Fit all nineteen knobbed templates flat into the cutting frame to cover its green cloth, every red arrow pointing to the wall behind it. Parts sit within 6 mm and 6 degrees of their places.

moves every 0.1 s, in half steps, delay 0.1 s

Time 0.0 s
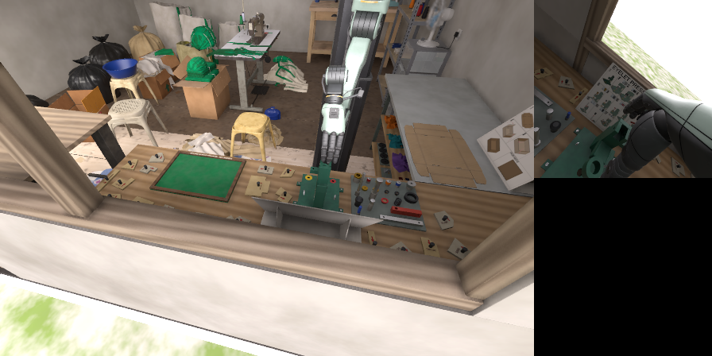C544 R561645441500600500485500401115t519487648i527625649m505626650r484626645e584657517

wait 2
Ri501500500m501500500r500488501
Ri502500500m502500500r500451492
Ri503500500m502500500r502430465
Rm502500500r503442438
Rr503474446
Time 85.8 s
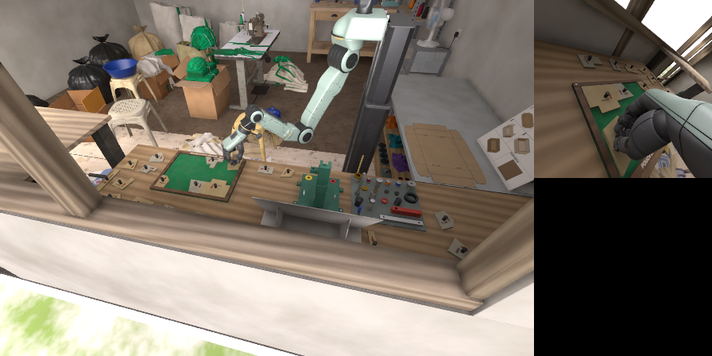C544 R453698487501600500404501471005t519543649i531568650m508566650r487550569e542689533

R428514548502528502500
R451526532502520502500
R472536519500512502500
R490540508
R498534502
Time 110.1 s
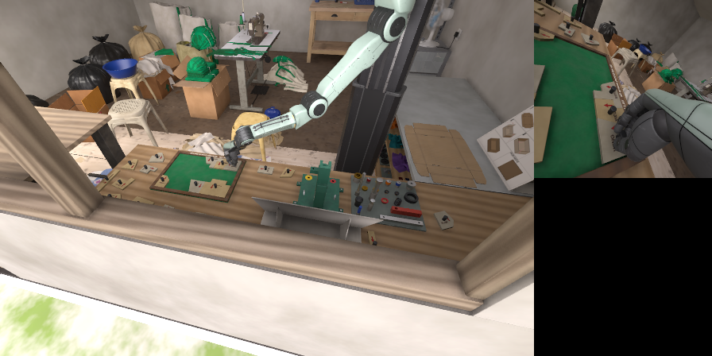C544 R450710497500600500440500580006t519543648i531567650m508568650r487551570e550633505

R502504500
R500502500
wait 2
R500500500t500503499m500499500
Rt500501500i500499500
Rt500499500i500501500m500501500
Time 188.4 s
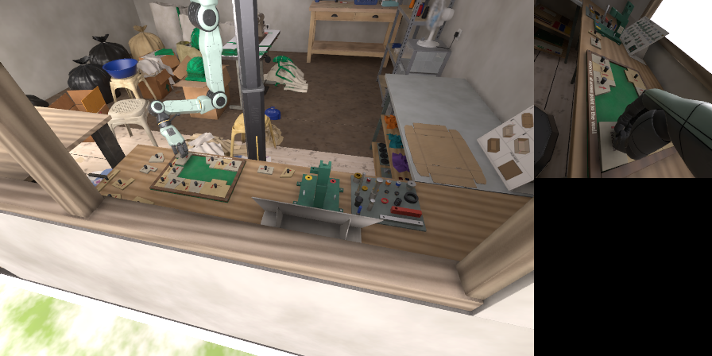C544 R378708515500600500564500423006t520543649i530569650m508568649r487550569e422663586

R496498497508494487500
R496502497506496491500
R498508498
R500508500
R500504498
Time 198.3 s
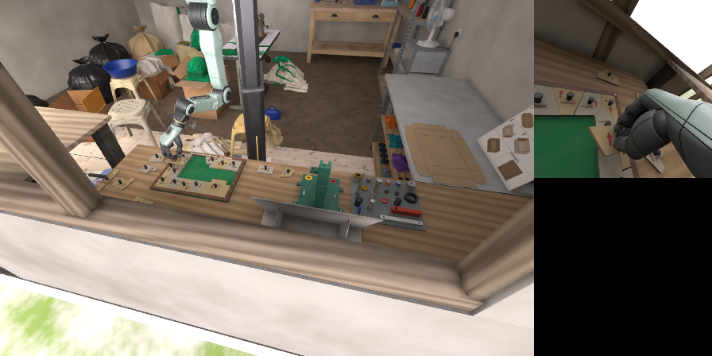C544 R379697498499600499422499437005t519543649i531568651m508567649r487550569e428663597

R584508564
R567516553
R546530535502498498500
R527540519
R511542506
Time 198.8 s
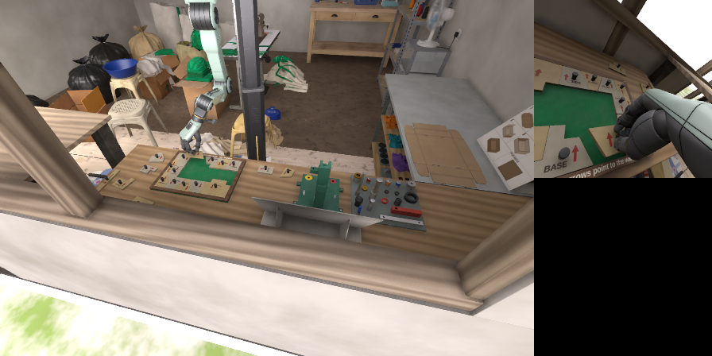C544 R397702512499600500423499436005t518543648i531567650m508567649r487551569e427658619

R502534500500498498500
R502518500
hold
hold
Rm501499500
R500498500500502502500
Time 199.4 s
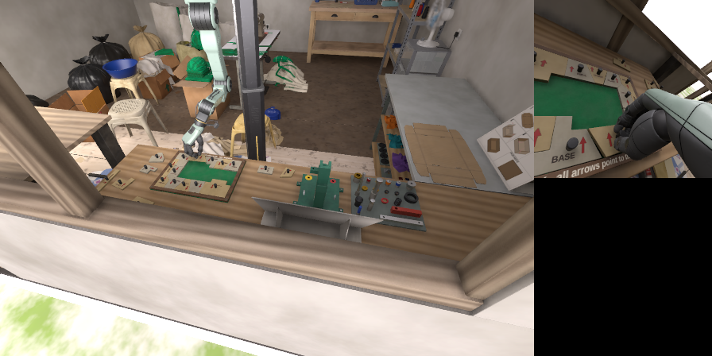C544 R398708513500600500423500436005t518543648i531567650m508567649r487551569e427657621

R502498500499508506500
R504500501498512510500
R502504500
R500508498
R500506498
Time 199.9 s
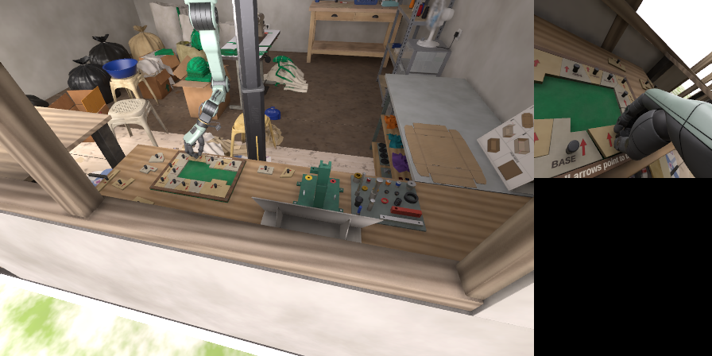C544 R398708513495600499420495440005t518543648i531567650m508568650r487551569e424657621

R504504501
R506502503
hold
R500502500499500496500
R498504500499500494500t502506499m500498499
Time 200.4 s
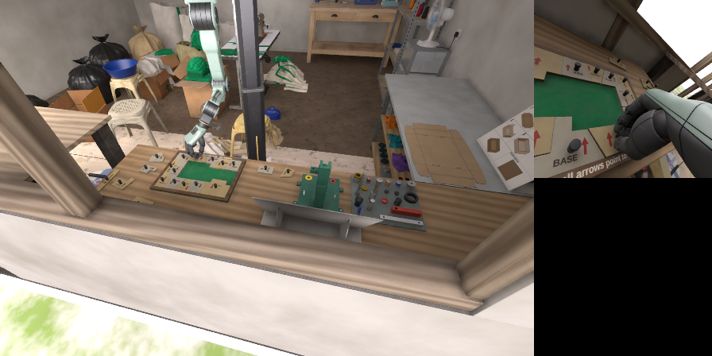C544 R399709513495600499420495440005t519543648i531567650m508568650r487551569e424657621

R498504502498500491500
R498504502498500491500
R496502501
R498502502
hold
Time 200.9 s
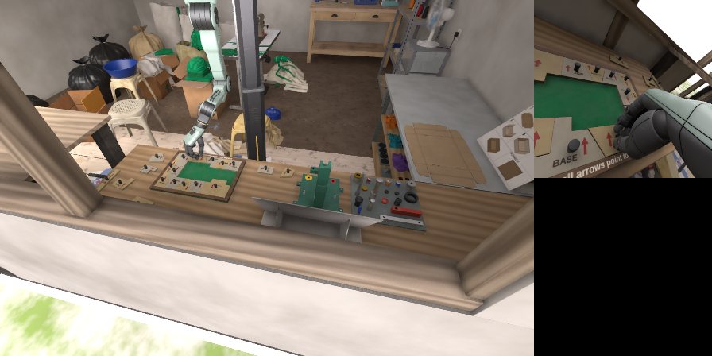C544 R399710513501600498420500440005t519543649i531567650m508567650r487551569e427657622

R500504500
hold
hold
hold
Rt501504499i499497499
Rt500501500i500499500m500499500
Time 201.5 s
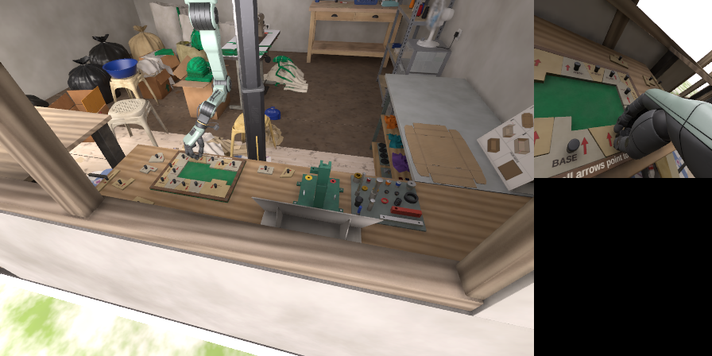C544 R398711513501600498420500440006t519543649i531568650m508568650r487551569e427657622

Rt500499500i500501500m500501500
hold
Rt500499500i500501500m500501500
Rt500498500i500501500m500501500
Rt500495500i500504500m500504500
Rt500494500i500504500m500505500
Rm500503500
Rt500496500i500501500
R500496502t500495500i500503500m500501500r500499502
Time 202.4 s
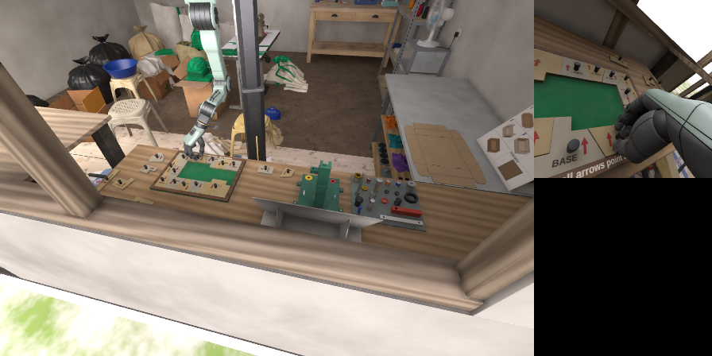C544 R398711513501600498420500440016t519538649i531573650m509573650r487551569e427657622

R500478500504500501500t501492500i499507499m500505500r500498506
R498460498504502503500t501497500i499505500r500498507
R491456492502504502500t500501500r500499506
R476462487502510500500r500499504
R452472475502522500500i500499500r500500503
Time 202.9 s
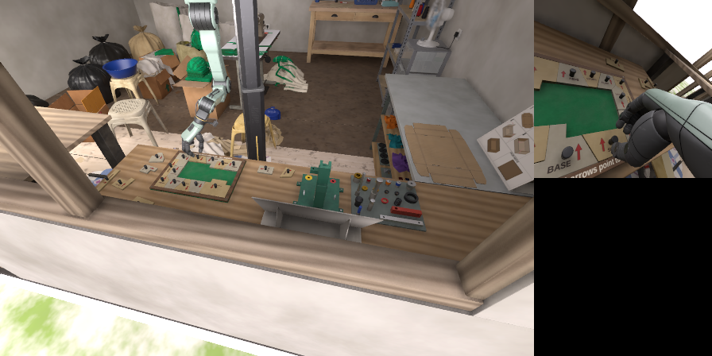C544 R397703512500600499418500442026t520533649i530579650m509578650r487549577e426658620

R430484462500532500500r500500502
R411494453500538500500
R400500449502540500500
R396500446502540502500
R396500446500540502500
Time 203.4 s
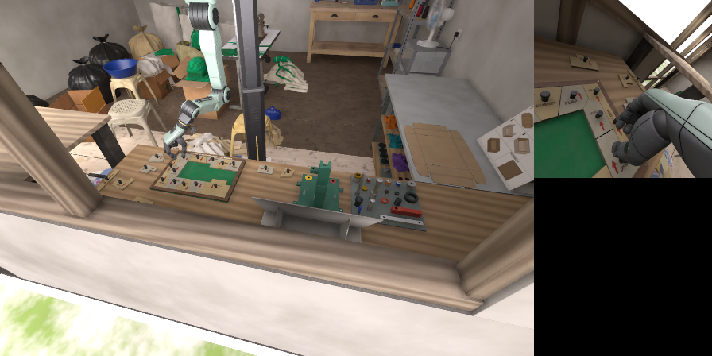C544 R375700501501600500404501472025t519534649i530578650m509578650r487549580e427663597

R394500446500538502500
R394500446500536502500
R394500446502534502500
R396500446502532502500
R398500446499530504500
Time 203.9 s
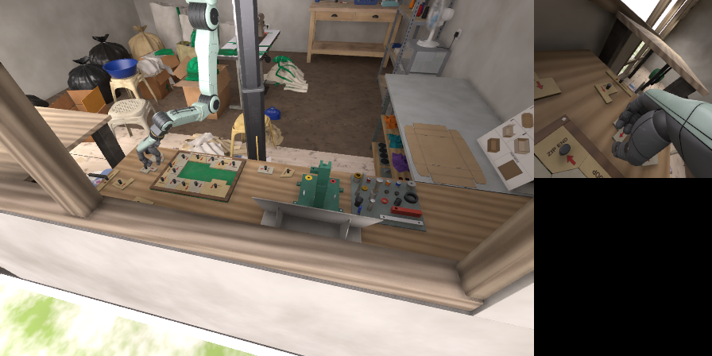C544 R346700486501600501400501506025t519534649i530578650m509578650r487549580e414661567

R402498449499530504500
R409498452500528502500
R417500456500524502500
R422500461499520504500
R431500465498518502500
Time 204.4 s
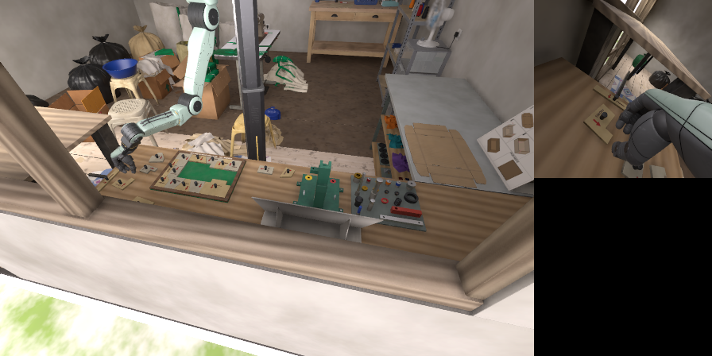C544 R320701473501600501405501532025t519534649i530578650m509578650r487549580e397649542

R442500471498516502500
R455498477500512502500
R470498484500508502500
hold
hold
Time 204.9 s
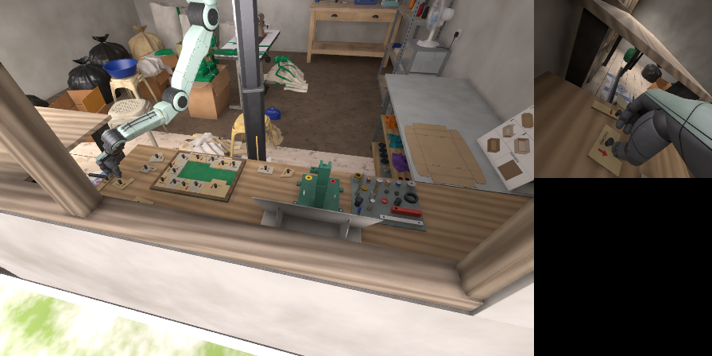C544 R308700467500600500409500542025t519534649i530578650m509578650r487549580e385636529

hold
hold
R500518498t500501500i500498500m500498500
R500534498t500502500m500499500
R500542500t501506499i500497499m500497499r500500498
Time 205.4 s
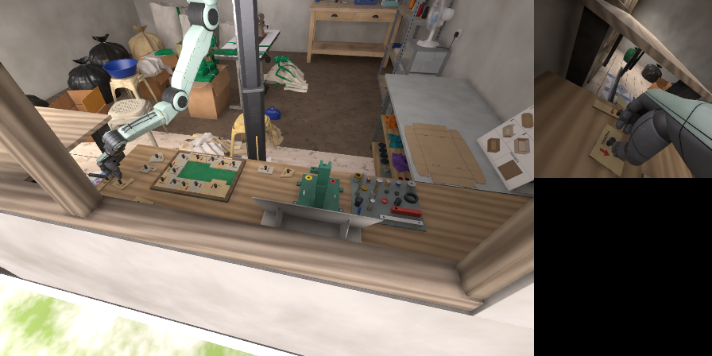C544 R308703467500600500409500542023t519535649i531577650m509577650r487549580e385635529

R500542500t500499500i500499500m500499500r500499500
R500536500t500502499i500498499m500498499r500500499
R500524500t500499500i500501500m500500501r500500501
R502512500t500502500i500499500m500499500
Rt500504499i500498499m499498499r500501497
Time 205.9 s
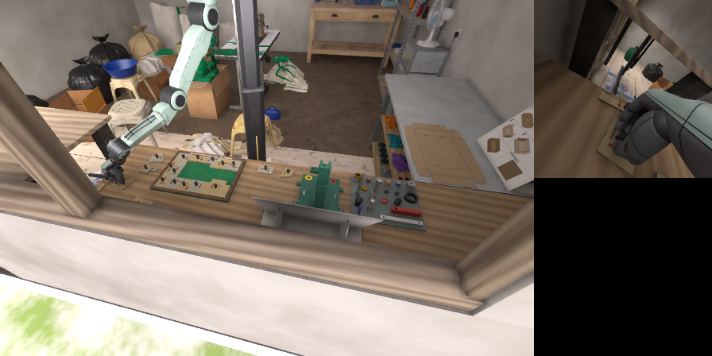C544 R308712467500600500409500542019t520537648i530575649m509576650r487548579e384633527

Ri500497499r500500496
Rt500504499
Rt500502500m500499500r500500497
Rr500500497
Rr500500497
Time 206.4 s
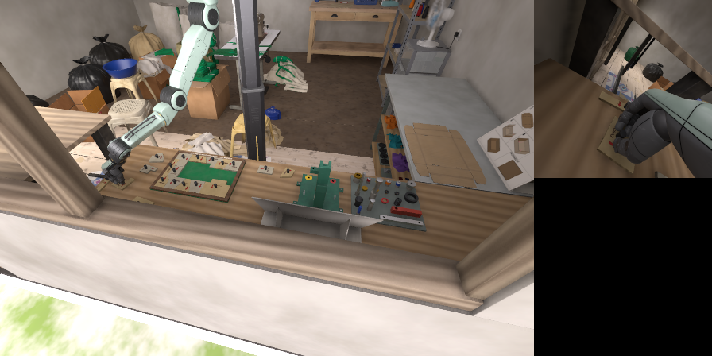C544 R308713467500600500409500542012t520542647i530572649m508573649r487549574e384633527

Rt500501500r500501497
Rm500499500r500501497
hold
Rt500501500i500499501r500501498
hold
Rt500501500m500499500
